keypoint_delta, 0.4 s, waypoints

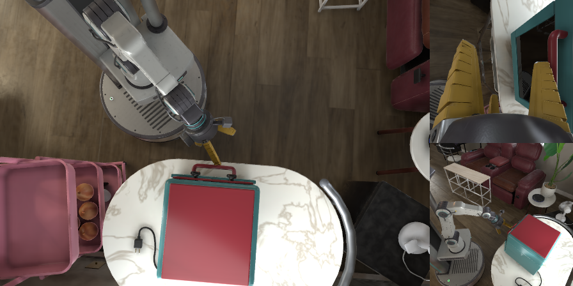R 2 964 83, 40 80 -44, 9 -52 -85, 100. Camera 1832, -1 99 10, 100 1 0

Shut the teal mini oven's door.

R500500507501498496502502504
